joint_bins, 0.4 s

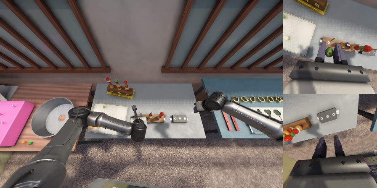R joints 69 66 -94 111 73 -72 48, 436 -355 318, 0 0 -100, 0 -100 0, 24. L joints 46 22 -94 124 7 -107 -77, 363 42 292, 62 11 -78, 17 -99 0, 25. Torso joints 552. Base. Head 6 64. Camera 221 6 940, 43 4 -90, 10 -99 0

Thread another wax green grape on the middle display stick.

128 128 128 128 128 128 128 66 137 93 129 108 138 130 113 54 128 128 128 128 128 128
